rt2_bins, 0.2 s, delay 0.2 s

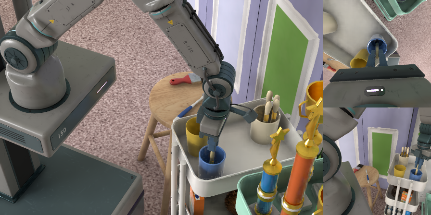R 537 85 692, 0 0 -100, 9 -100 0, 10. Camera 840 -781 1723, -33 63 -70, 89 45 -1

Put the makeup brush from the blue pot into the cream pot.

0 128 128 154 128 128 128 255
